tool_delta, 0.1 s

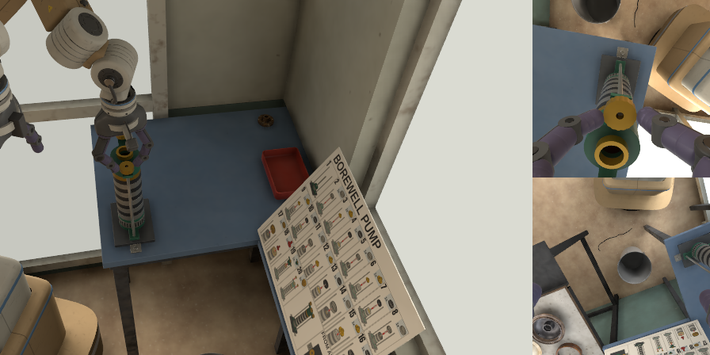R -290 637 523, 0 100 0, 18 0 98, 126, tips 0 -74 146, 0 74 147. L -182 821 737, 0 100 0, -89 0 -45, 26, tips 0 21 146, 0 -22 147. Base. Camera 1080, 8 75 66, 99 -11 0

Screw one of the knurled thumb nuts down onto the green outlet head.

R500500500 L500500500500500457506t500503500i500497499 B500500500
